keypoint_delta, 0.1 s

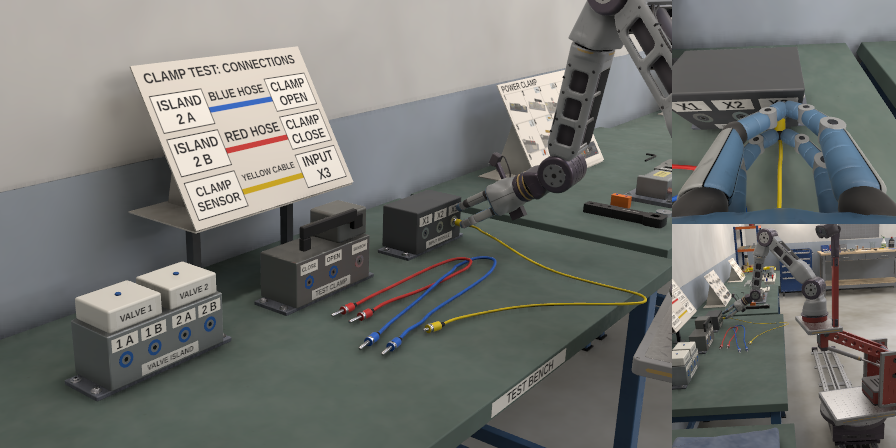R 286 549 1790, -64 53 55, 65 0 76, 0, tips 18 -3 146, 18 6 148, -18 3 147, -18 -15 146. Base. Camera 620, 0 31 95, 100 -1 0

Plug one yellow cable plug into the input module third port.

R500500500501500499501500499t500505494i500485489m500489489r500520491 B500500500
